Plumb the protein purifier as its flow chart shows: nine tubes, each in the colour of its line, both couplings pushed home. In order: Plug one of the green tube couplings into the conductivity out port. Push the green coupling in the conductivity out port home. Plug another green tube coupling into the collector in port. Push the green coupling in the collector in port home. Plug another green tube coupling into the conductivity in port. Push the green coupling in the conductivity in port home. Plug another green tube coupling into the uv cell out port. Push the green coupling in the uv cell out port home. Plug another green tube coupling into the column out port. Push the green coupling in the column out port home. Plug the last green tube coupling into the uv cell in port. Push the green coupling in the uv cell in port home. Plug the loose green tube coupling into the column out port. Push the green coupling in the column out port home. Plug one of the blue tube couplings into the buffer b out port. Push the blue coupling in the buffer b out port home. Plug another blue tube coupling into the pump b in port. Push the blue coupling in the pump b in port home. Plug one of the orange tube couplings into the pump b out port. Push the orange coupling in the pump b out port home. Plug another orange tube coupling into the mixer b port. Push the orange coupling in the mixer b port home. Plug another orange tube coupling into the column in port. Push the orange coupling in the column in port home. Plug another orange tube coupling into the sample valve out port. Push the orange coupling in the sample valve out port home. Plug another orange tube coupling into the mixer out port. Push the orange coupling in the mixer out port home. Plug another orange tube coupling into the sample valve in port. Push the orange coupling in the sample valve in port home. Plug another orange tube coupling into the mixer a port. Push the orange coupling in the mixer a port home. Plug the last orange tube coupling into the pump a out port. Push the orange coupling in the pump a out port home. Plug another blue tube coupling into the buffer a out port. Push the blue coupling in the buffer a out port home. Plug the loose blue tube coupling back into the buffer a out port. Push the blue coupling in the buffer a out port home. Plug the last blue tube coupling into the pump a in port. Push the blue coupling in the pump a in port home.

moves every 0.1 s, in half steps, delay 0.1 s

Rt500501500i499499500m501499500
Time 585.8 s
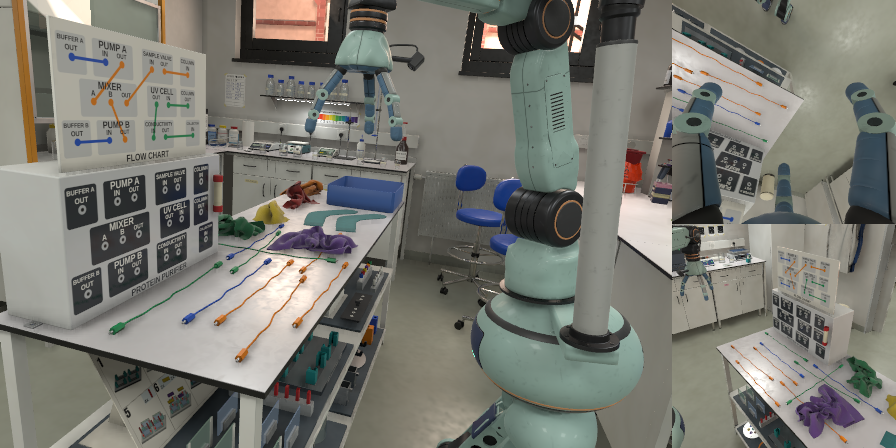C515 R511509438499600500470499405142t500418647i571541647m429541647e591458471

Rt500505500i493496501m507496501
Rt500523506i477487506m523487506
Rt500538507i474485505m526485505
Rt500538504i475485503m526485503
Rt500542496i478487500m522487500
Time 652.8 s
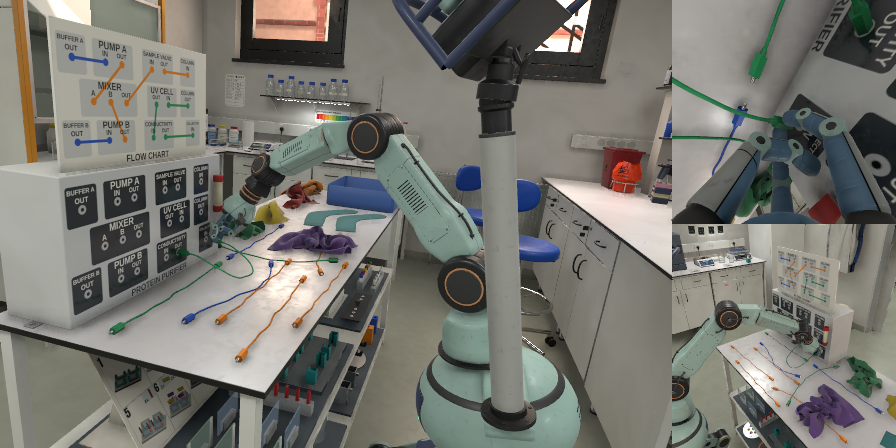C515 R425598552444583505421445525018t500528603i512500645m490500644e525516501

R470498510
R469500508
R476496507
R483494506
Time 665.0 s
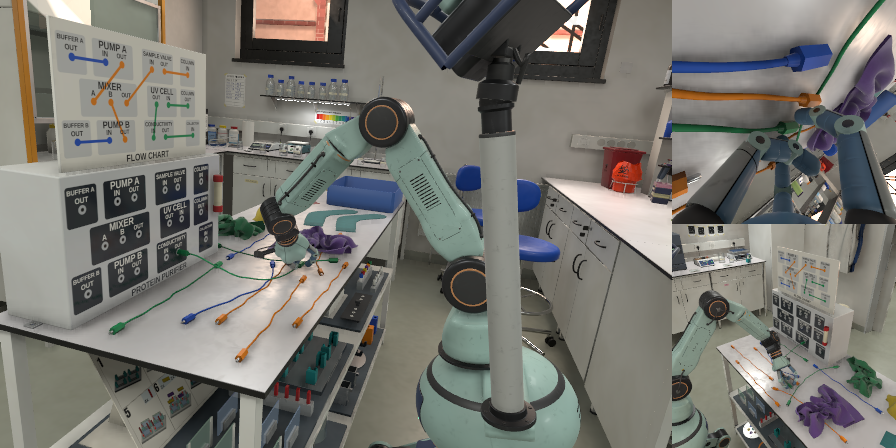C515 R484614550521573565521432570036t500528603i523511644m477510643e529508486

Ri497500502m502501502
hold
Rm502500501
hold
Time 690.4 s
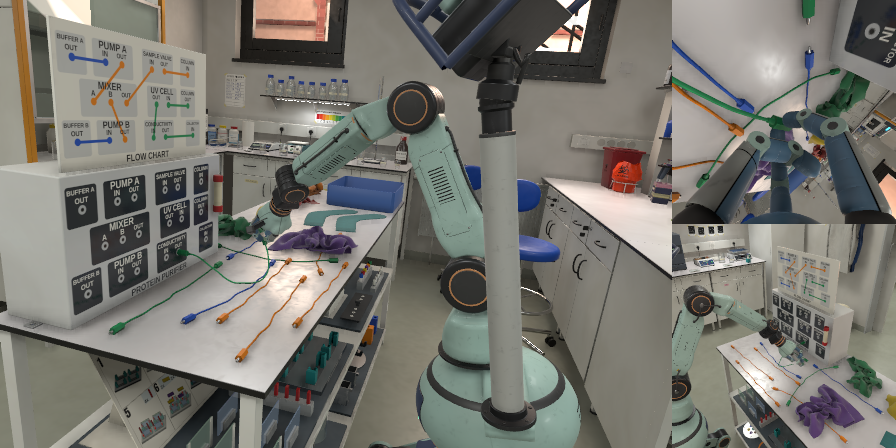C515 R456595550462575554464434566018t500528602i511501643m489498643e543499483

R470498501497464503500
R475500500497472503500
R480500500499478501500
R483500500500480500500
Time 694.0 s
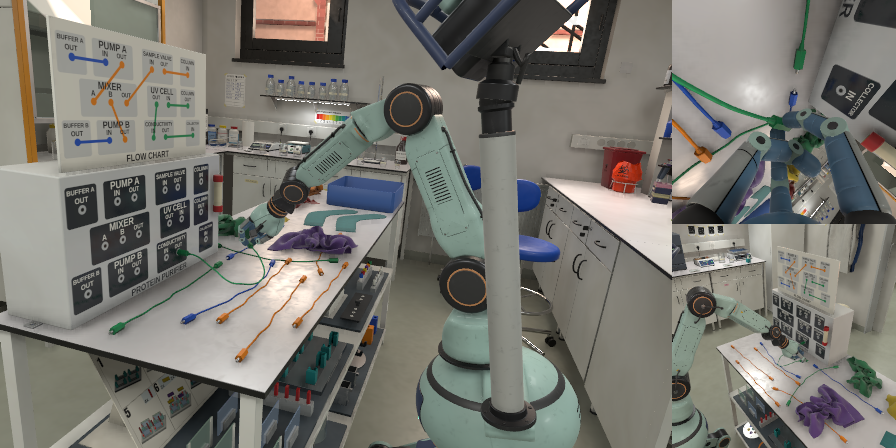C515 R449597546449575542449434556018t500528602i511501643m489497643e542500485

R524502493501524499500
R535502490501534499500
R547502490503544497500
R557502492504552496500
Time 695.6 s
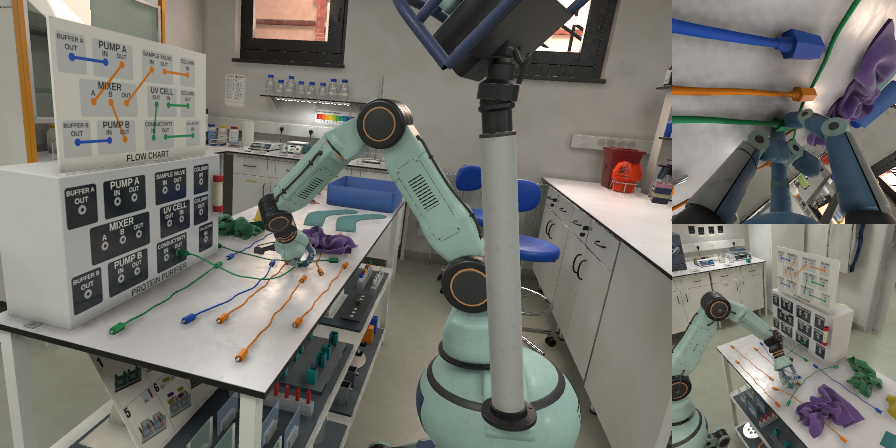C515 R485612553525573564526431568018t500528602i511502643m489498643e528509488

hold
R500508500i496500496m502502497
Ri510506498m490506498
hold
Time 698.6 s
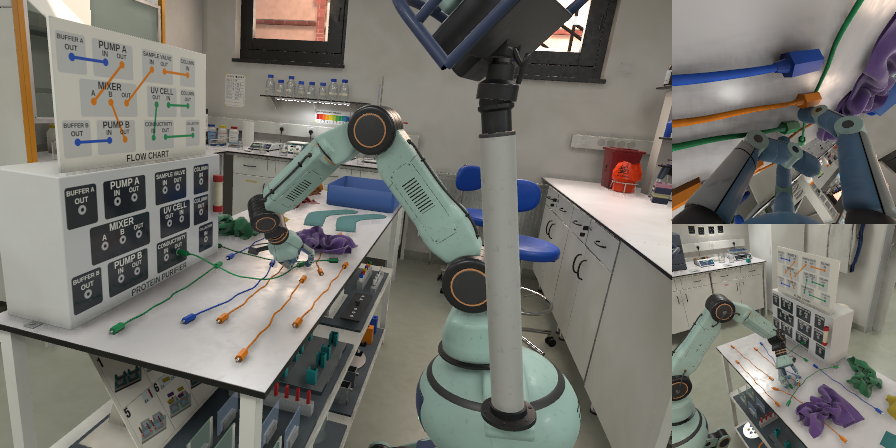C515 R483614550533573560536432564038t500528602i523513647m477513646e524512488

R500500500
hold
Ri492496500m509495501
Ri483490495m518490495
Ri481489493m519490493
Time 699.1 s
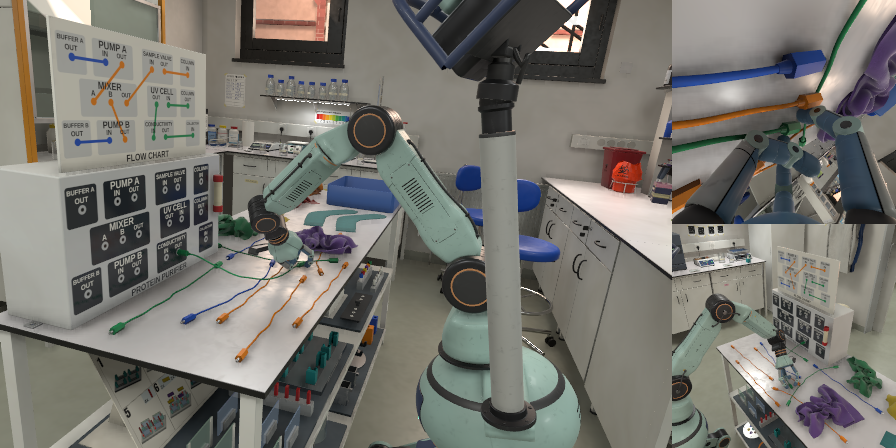C515 R483614550533573560536432564029t500528602i517510646m483510647e524512488

Ri480487487m521487487
Ri480488486m520488486
Ri480489485m520489485
Ri479491485m521491485
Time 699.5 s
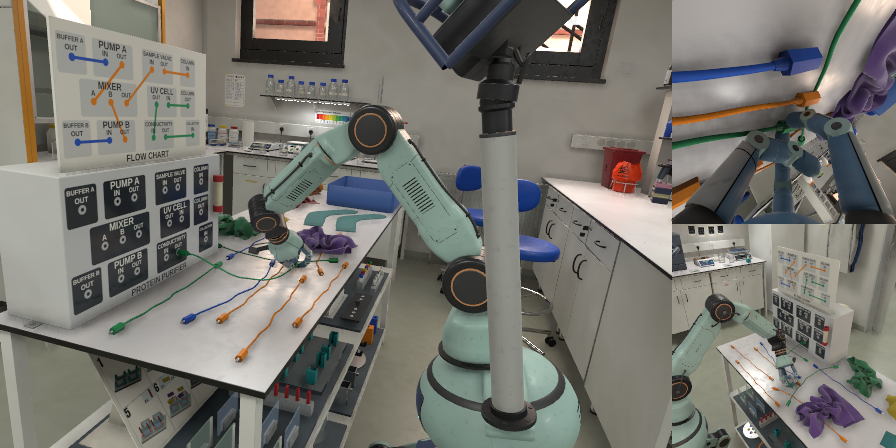C515 R483613551533573560536432564019t500528602i512504643m489504643e524512488

Ri479493486
Rm521493486
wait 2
R499490499
R499472499
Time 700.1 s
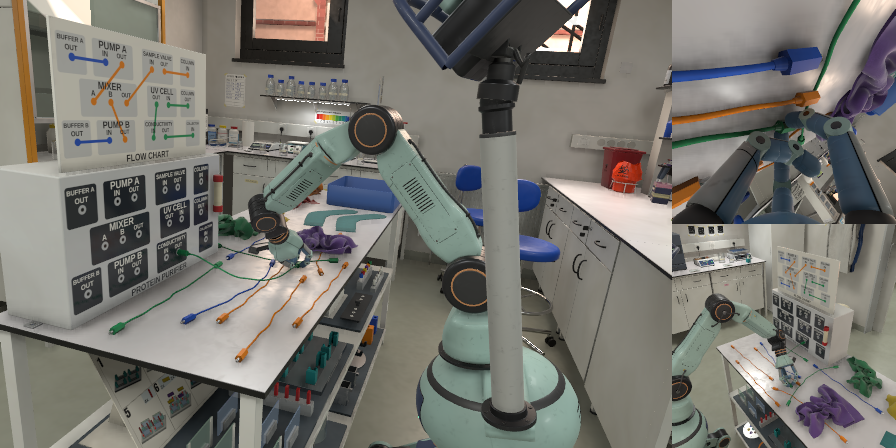C515 R483613551533573560535432564019t500528602i512502642m489502642e524512488

R500460500
R500462500
R500478500
R500492500
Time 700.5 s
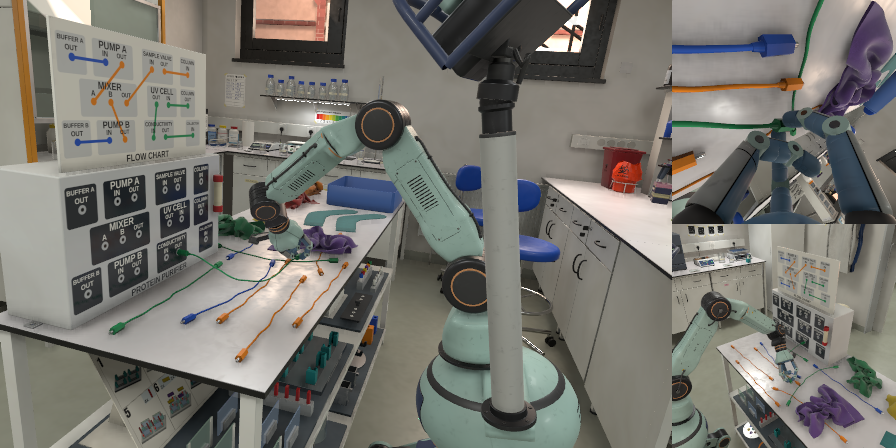C515 R483606550533573560536432564018t500528602i512500641m489499641e527509487

hold
hold
R500474500500498500500
R497450500500492500500
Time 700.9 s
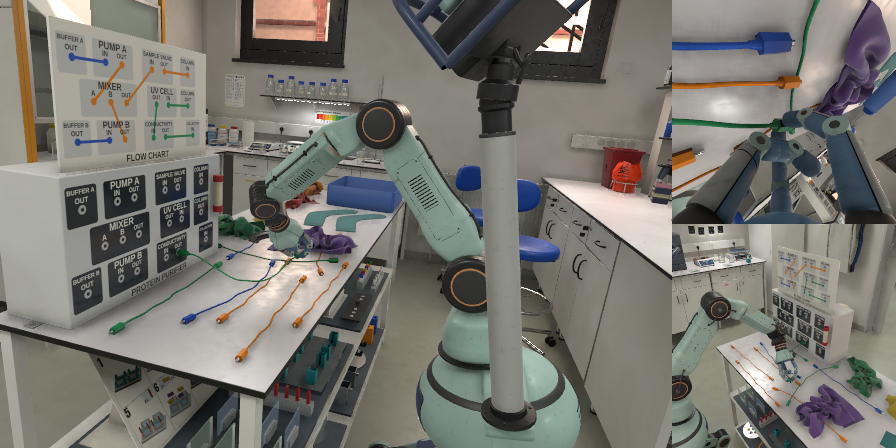C515 R483603550533573560535432564018t500528602i512500641m489499641e529508486

R487440499500476503500
R475442497500460503500
R465458496500452503500
R458480497500450503500
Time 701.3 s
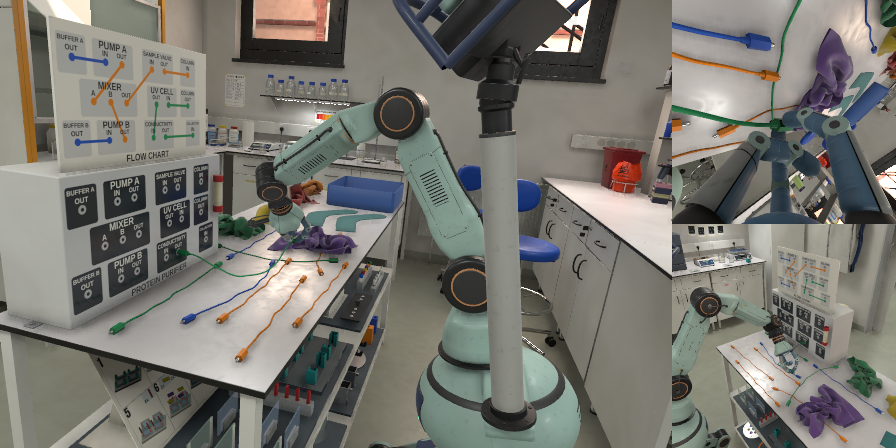C515 R478592550515574566519432571018t500528602i512500641m489499641e538502482

R456492498497452503500
R456496498497452503500
R458500497499450504500
R460502497499450504500
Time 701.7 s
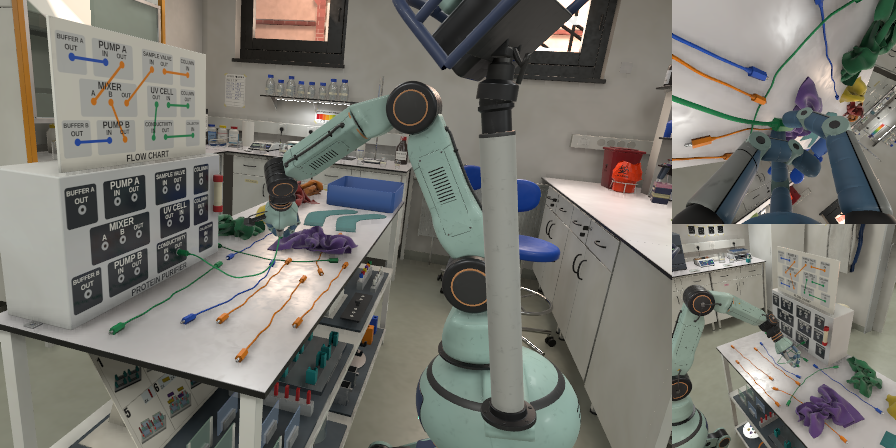C515 R469590550493574567496433574018t500528602i512500641m489498641e542500481

R462504498496450504500
R460504500496450504500
R462504501497452503500
R463506500496452501500
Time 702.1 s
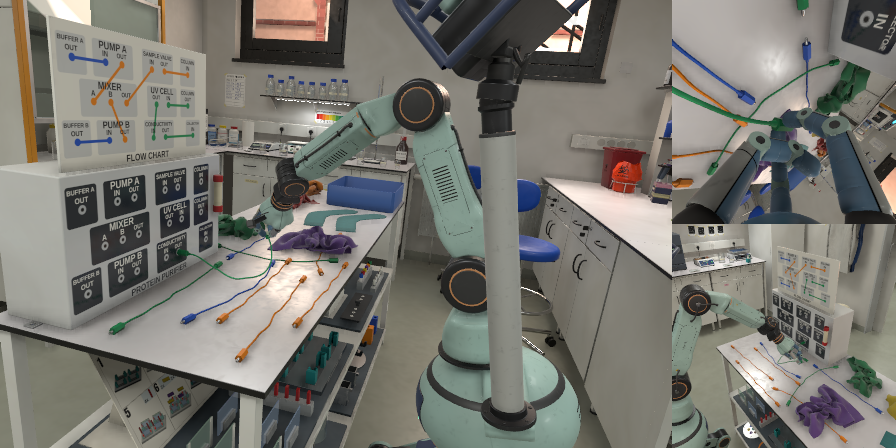C515 R458591549465575556468434568018t500528602i512500641m489498641e545498481

R469506500496460501500
R475502503497468503500
R484500501500482503500
hold
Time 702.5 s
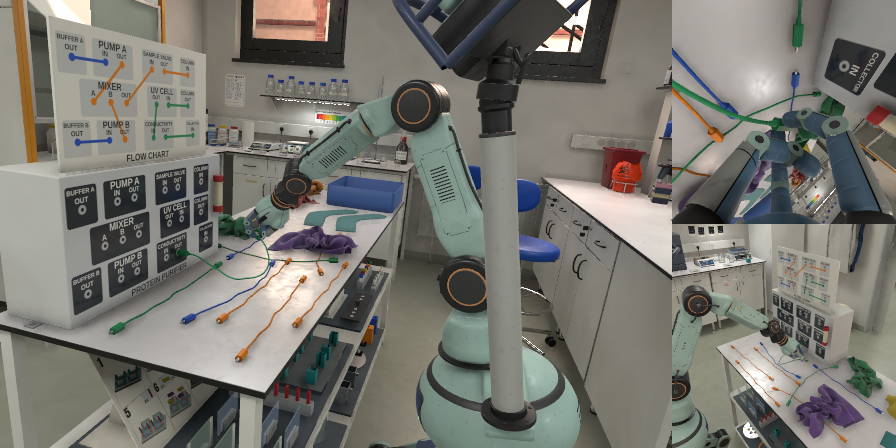C515 R453592549453576546454435560018t500528602i512500641m489498641e545499483

R500502500500498500500
hold
R500500500
hold
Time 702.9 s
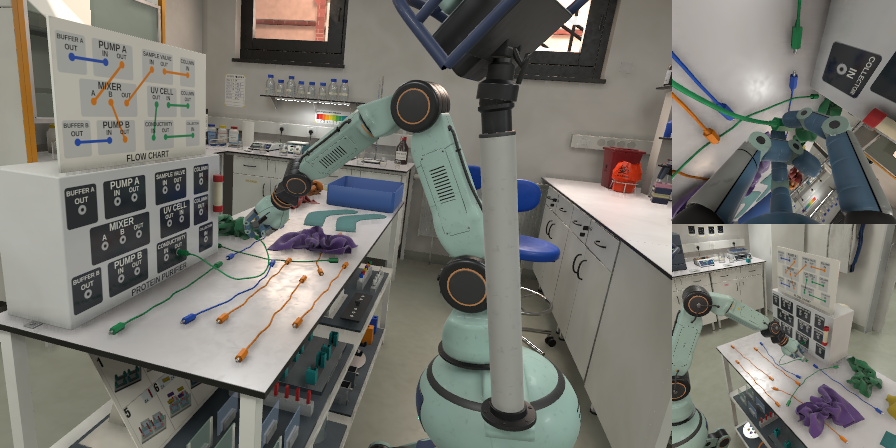C515 R452592549452575545453435559018t500528602i512500641m489498641e545499483

R493502499499492501500
R487504501497484500500
R486504503497482500500
R486502500500484500500
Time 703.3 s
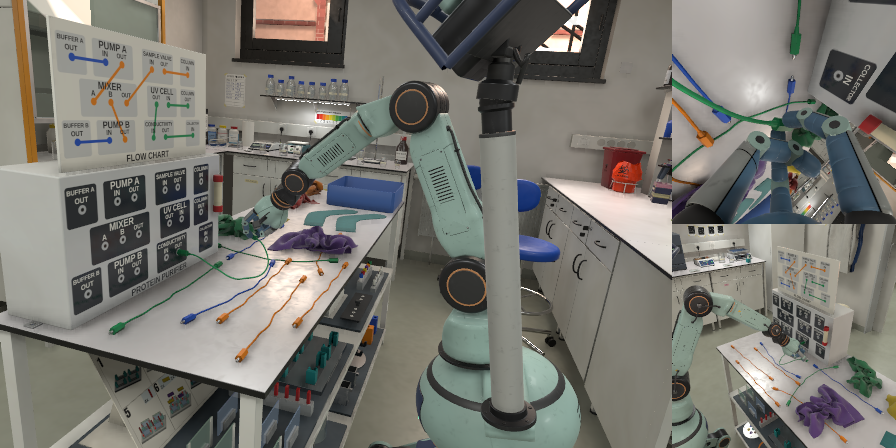C515 R450593549449576541449435557018t500528602i512500641m489498641e544499484

R486502500500484500500
R487502501499484501500
R486504503499484501500
R482504501500482500500
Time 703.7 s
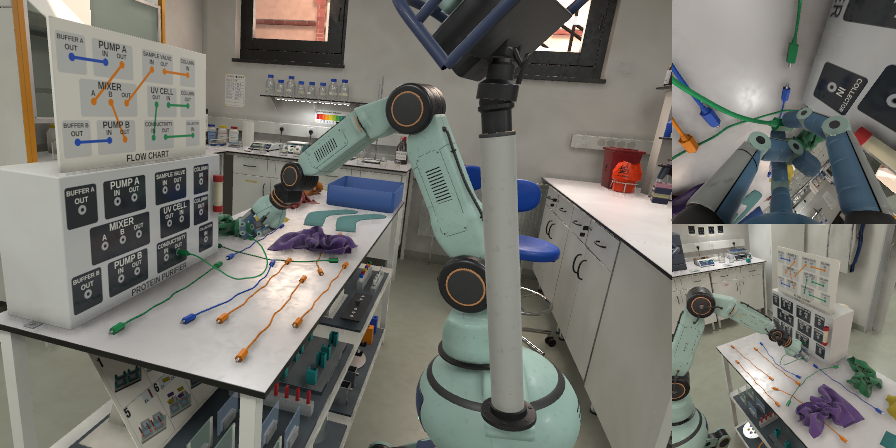C515 R447593549444576534443435551018t500528602i512500641m489498641e543500486

R479506501500478500500
R473506501497472500500
R462510504497466500500
R448514507496460501500
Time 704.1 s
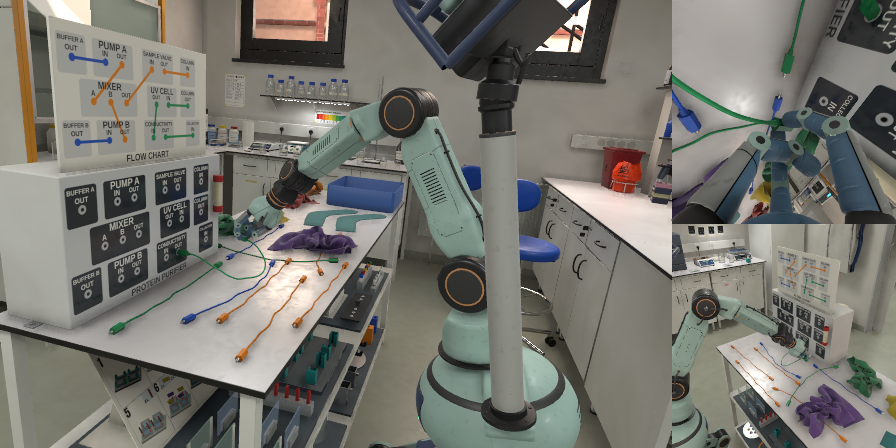C515 R442594549440576523434436540018t500528602i512500641m489498641e540502489

R439516512496462501500
R433516515499470501500
R442512515500482500500
R458506511
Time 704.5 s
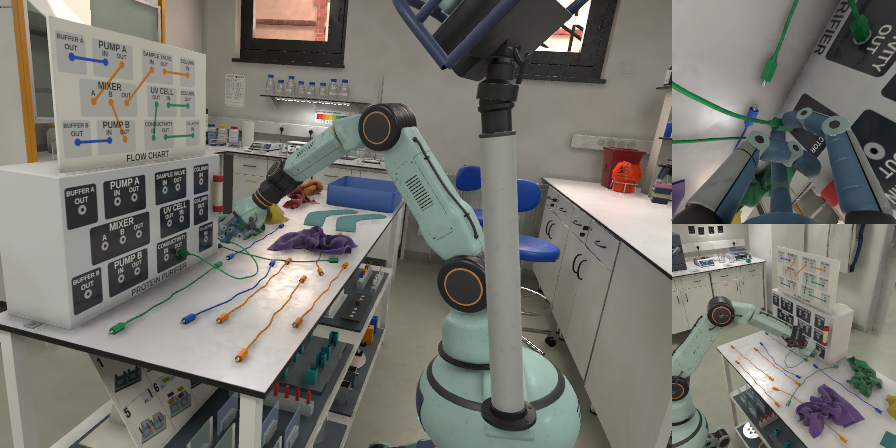C515 R429598551436577506427437524018t500528602i512500641m489498641e531511498

R477502506
R493500501
hold
hold
R499500499499502499500
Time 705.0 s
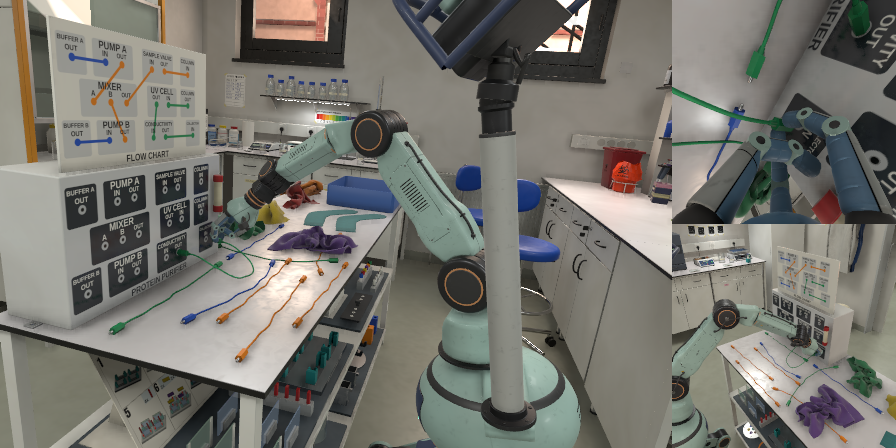C515 R425598552436577505426437523018t500528602i512500641m489498641e527515501

R496500499497504494500
R494502500497504491500
R494502500500504492500
hold
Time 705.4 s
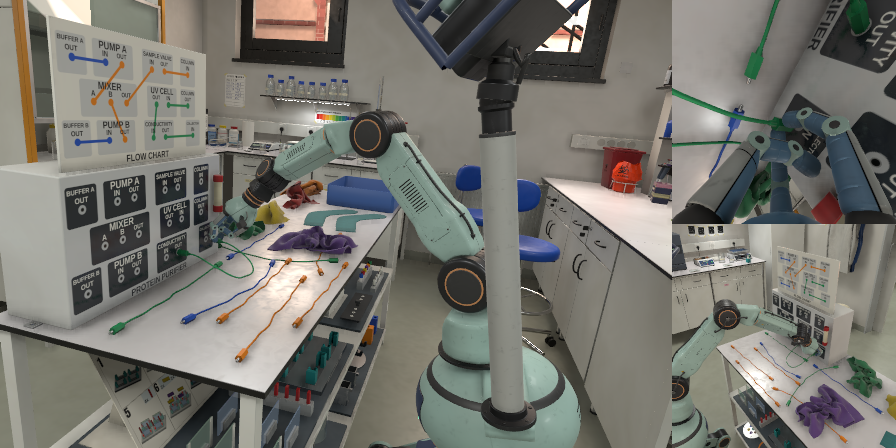C515 R424598552439579506425440526018t500528602i512500641m489498641e526515501

R497500500
R486500506
R473500510
R470498510
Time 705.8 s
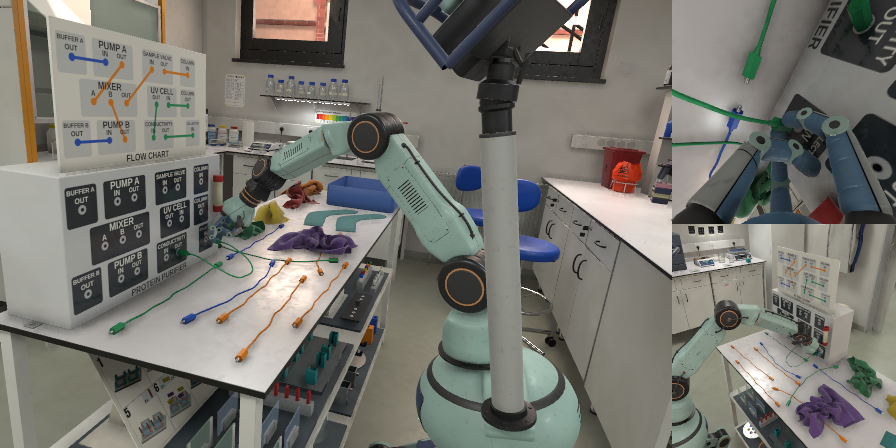C515 R422598552440580507424441526018t500528602i512500641m489498641e525517501

R476494507
R480494506
R484498504
hold
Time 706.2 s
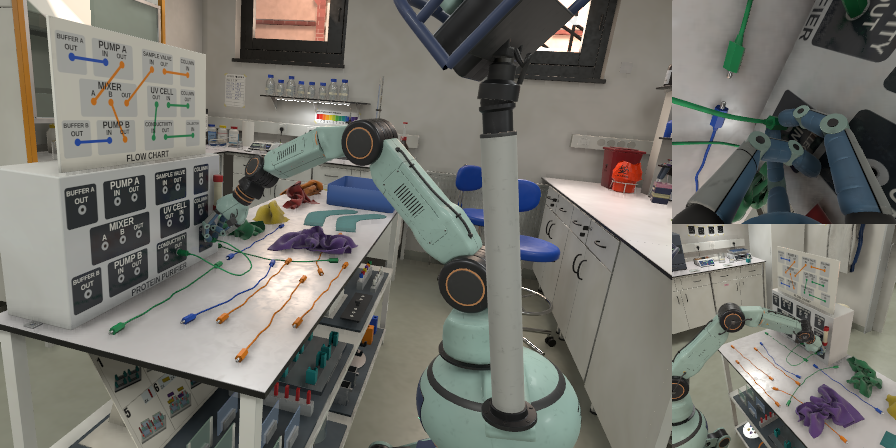C515 R418598554441580506423442526021t500528602i512495639m489491638e522520503

R494498503
R503498500
R509498497
R507498499
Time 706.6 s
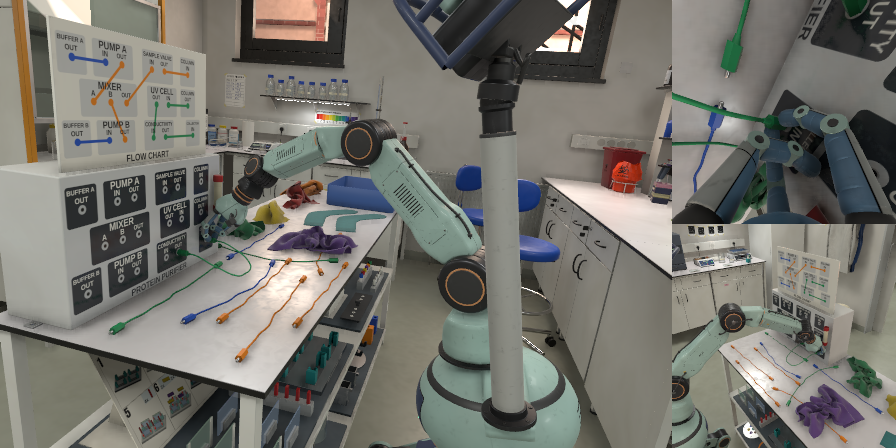C515 R418598554441580506423441526021t500528602i512496640m490491638e522520502

hold
hold
Ri499502499m499503501
Ri510506498m488507500
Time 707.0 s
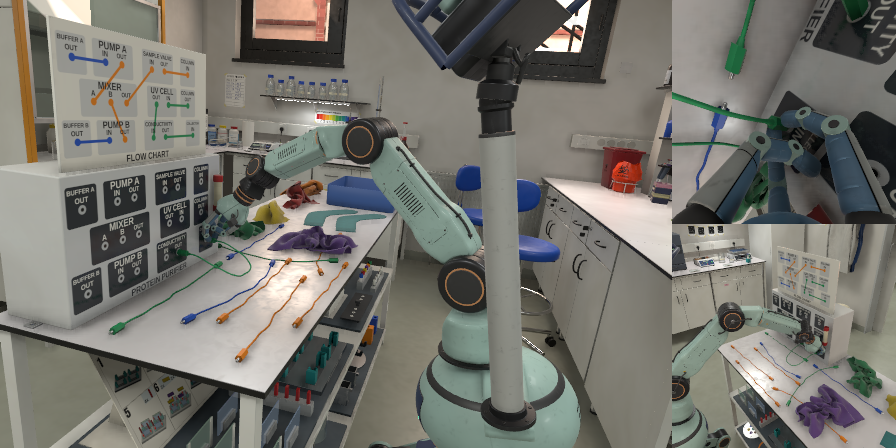C515 R419598553441580506423441526019t500528602i512498641m489493639e523519502

Rm490506499
Ri512507500m489508501
R501502499499500499500i504506505m496509505
Ri496504505m502508506
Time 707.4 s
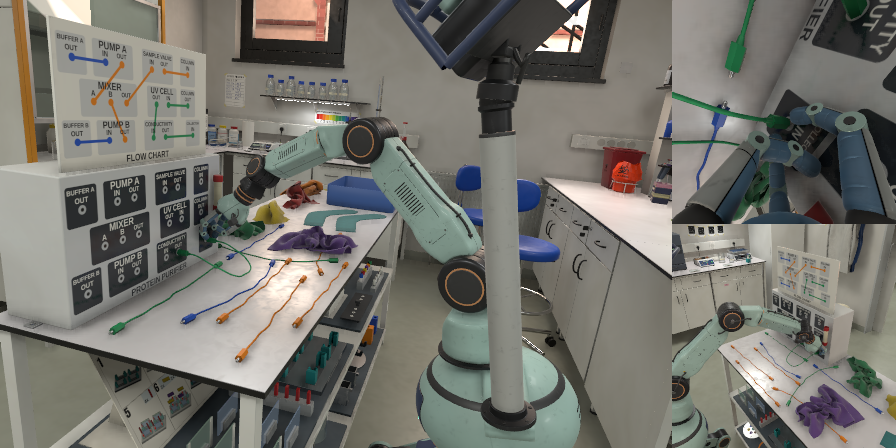C515 R419598553440580507424441526032t500528602i522505639m479501640e523519502

R500500500i493502504m505506505
Ri495501503
Ri497501504m506504503
Ri497502504m506507503
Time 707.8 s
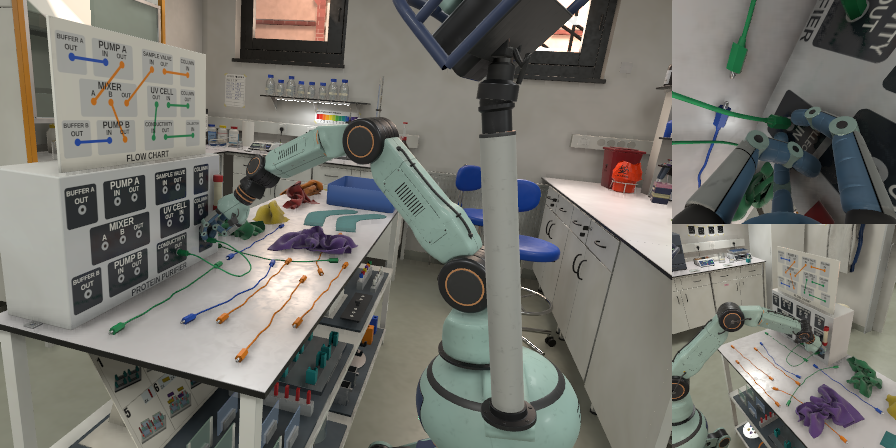C515 R419598553441580506423442527028t500528602i517508645m482506646e523519502

Ri498504504m506509503
Ri499505502m504511502
R497496500i500504500m499505500
R501474499i500501499m499502500
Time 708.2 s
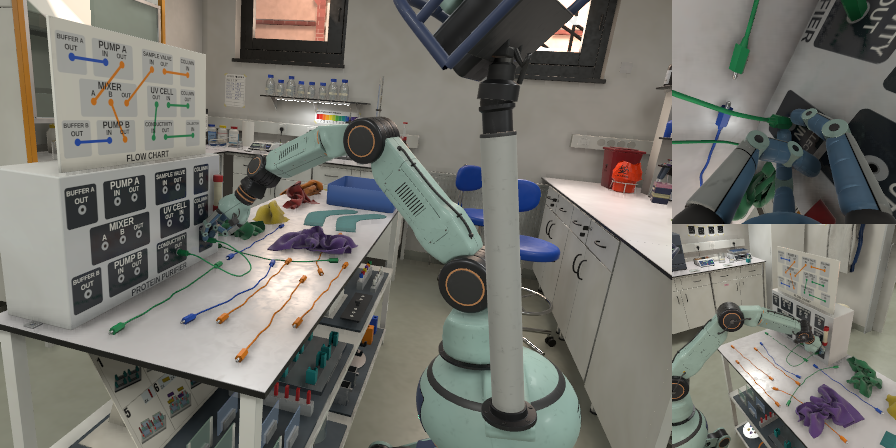C515 R420598553441581506423442527025t500528602i515509649m487508648e523519502

R509452497501500501500t500499500i502500499m497499499
R511454497501506501500t500497502i504500500m496500500
R509460497504512504500t500495503i506502500m495505500
R506474497507526507500t500481522i506504499m490510500
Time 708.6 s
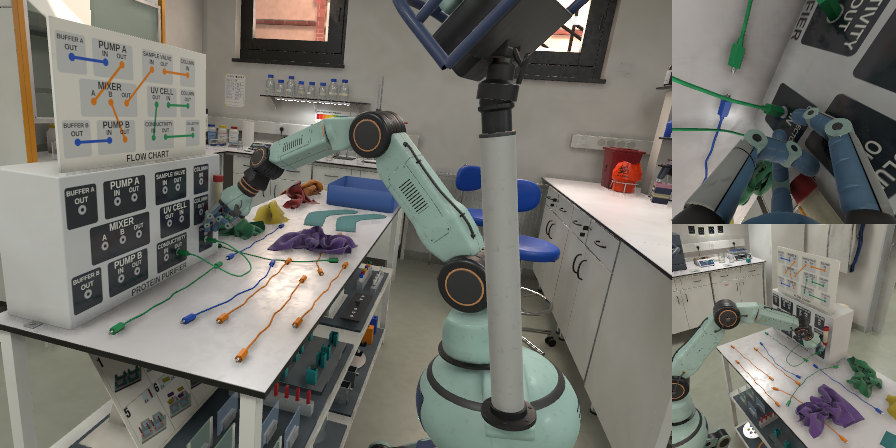C515 R422590553440580508425441530026t500526603i518509648m483503647e526515500

R506480497507542513500t500470533i503503499m491511500
R510488496504546518500t500471529m492510500
R513494499503544523500t500471521m497509500
R511500500500534523500t500481511m503501500
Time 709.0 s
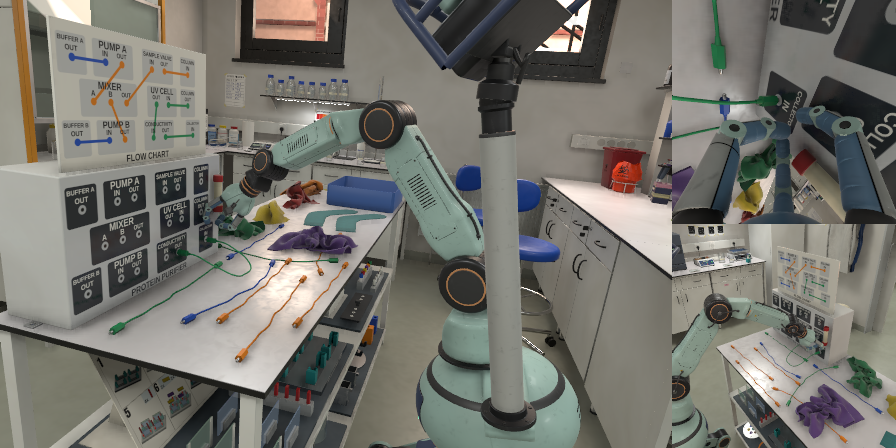C515 R424587553437572529444432547024t500495637i521512647m473514646e531509494

R510506501498528524500t500487506i499500500m506497500
R507510501494526528500
R503512500490524535500t500496501m503497500
R503514500484522541500t500497501
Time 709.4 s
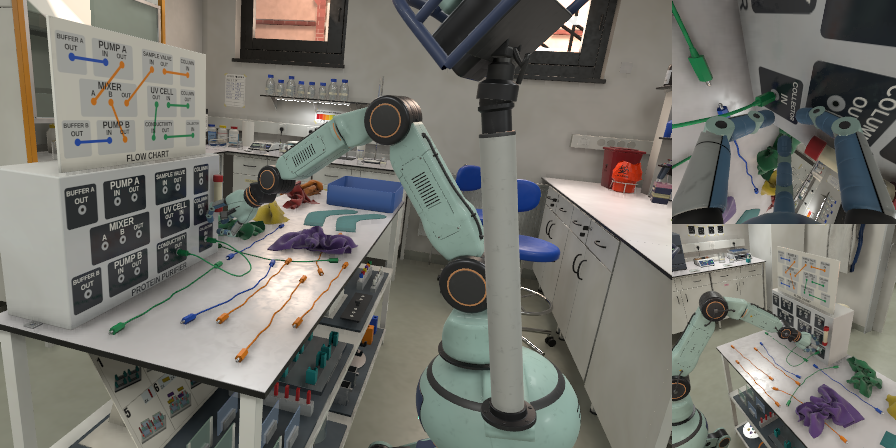C515 R425587554431560541470425559031t500479645i521512647m478513646e533507490

R501516499479516547500t500498501
R499516499473510549500
R497516500466506548500
R497518500460500548500
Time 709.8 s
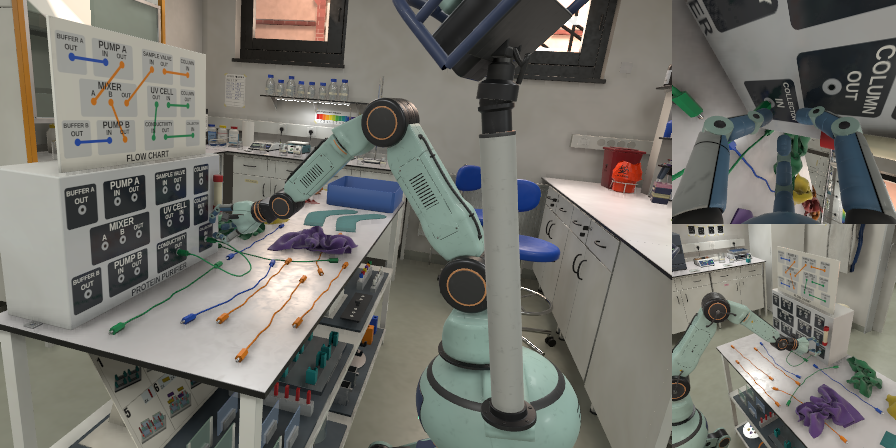C515 R425590553418541540502432573032t500476646i520512647m479512646e532508492

R499518501454494548500
R497522500457492539500
R497528500466492525500
R494532500477494514500
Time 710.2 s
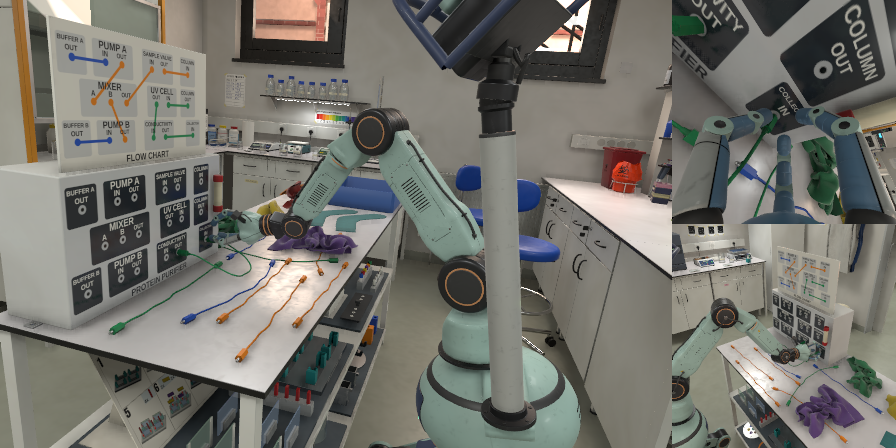C515 R424594553407525527515461591032t500476646i520512647m479512646e528513499

R494528500
R496522499497500500500
hold
hold
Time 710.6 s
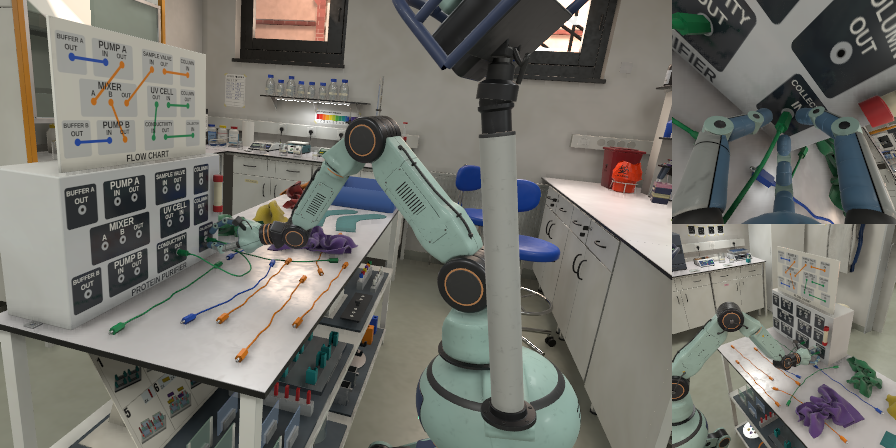C515 R423600553406523523515468594032t500476646i520512647m479512646e524518503

hold
R501500501t500504500i495497500m504498500
R501502501500498500500
Rt500504500i495497499m504498500
R500500503t500504500i495497499m504497500
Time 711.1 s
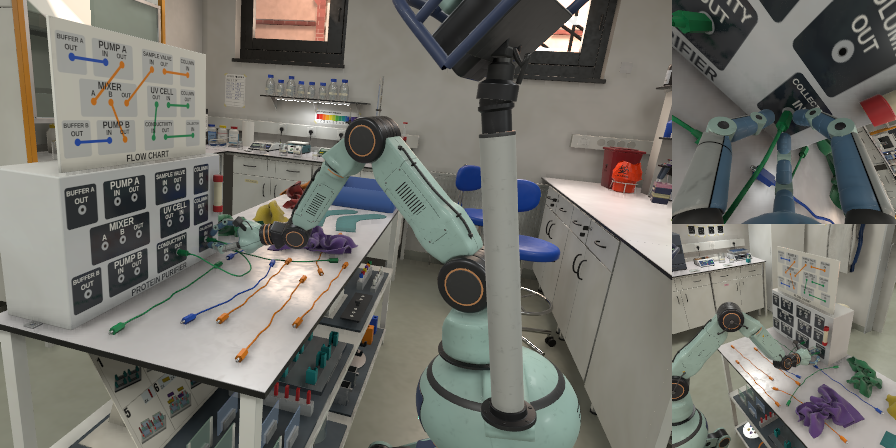C515 R423600553405523522514468594024t500480646i517510647m482511647e524518503

Rt500504500i495497500m504497500
Rt500504500m504497500
R499500499t500504500i496497500m505498500
R497500500t500504500i495497500m505498500
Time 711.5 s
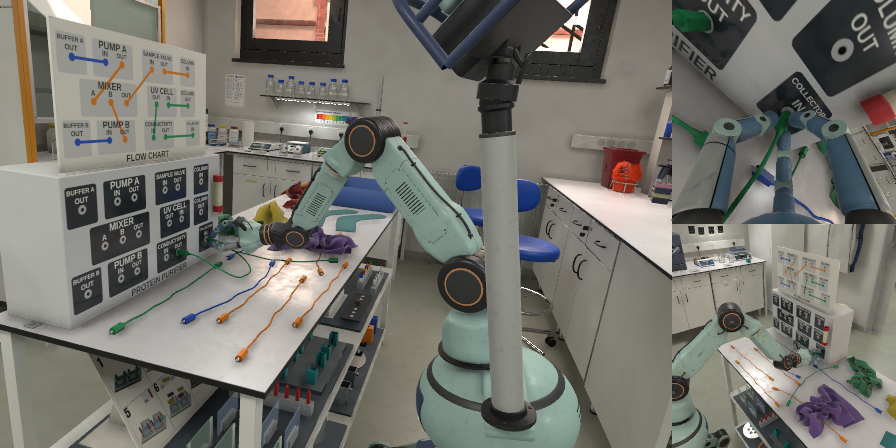C515 R423600553405523522514468594014t500484646i512507647m486508647e524518503

Rt500499500m501500500
Rt500507497i491495495m510494495
R497500500t500522487i475485479m527484479
R496500501t500528482i469482471m534481471
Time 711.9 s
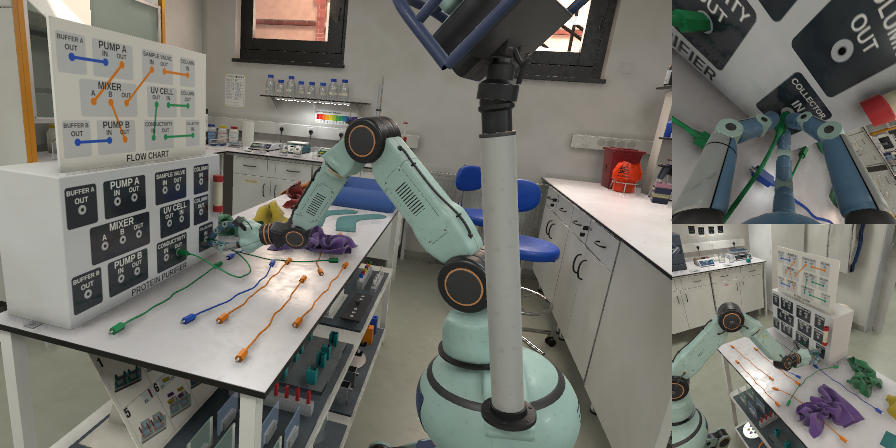C515 R423600553405523522514468594009t500486646i509505647m488507647e524518503

R494502503i470483473
R490504504t500527482i469482472m534481470
R486504506t500530479i466480466m537479465
R482504507t500532476i463479461m539477459
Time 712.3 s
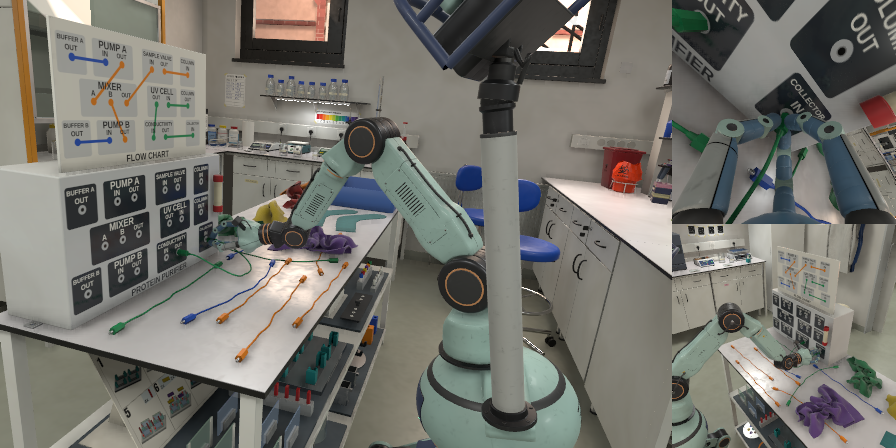C515 R422599554405523522514468594007t500488645i508505645m489506646e523519504

R479506507t500534474i462478458m541476456
R477506506
R480508506m540477457
hold
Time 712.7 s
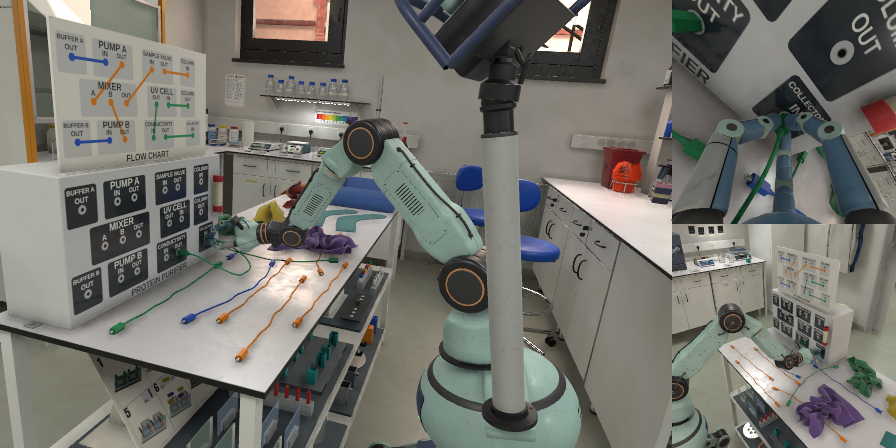C515 R420599554405523522514468594006t500488645i508505645m489506646e523520504

hold
R491506503
R499506501
R503506500
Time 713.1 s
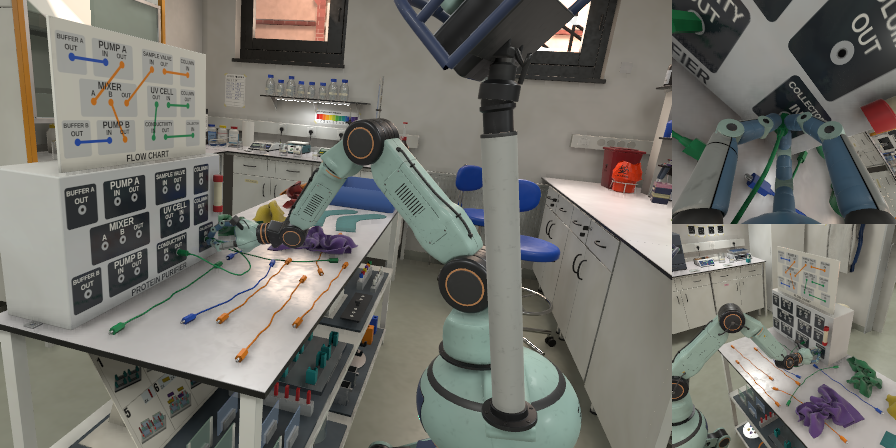C515 R420599554405523522514468594006t500488645i508505645m489506646e523520504

R506504500
hold
hold
Rt500526482i468481470m533480470
Rt500510495i487493492m513492492
